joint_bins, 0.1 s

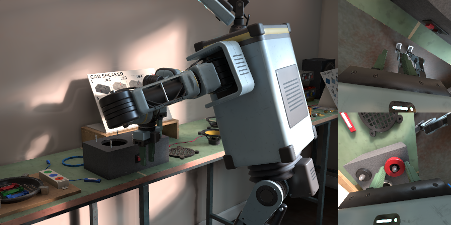R joints 94 4 -88 92 -102 91 15, 406 59 130, -1 1 -100, -95 32 2, 53. L joints 82 64 -90 136 -114 83 75, 306 253 82, 0 0 -100, 2 -100 0, 41. Torso joints 474. Base. Camera -522 1399 576, 53 -82 -22, -84 -54 0

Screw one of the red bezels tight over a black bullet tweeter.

126 127 130 127 126 131 168 117 128 128 128 128 128 128 128 95 128 128 128 128
